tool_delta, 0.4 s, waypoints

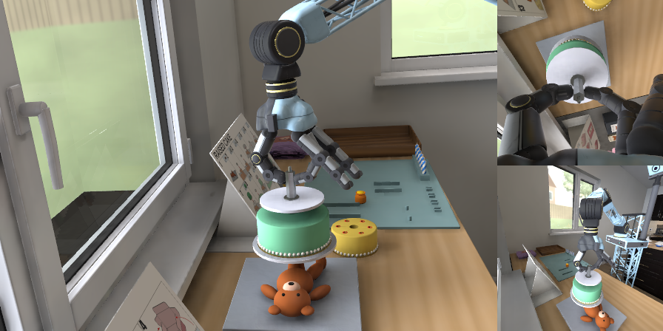R 56 369 1003, 4 100 -3, 89 -5 -46, 15, tips 0 -23 158, 30 125 157, 0 16 160, -30 124 157. Camera 1398, -3 31 95, 100 9 0

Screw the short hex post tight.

R499500500500499521485t500514493i500493506m500479487r500493506
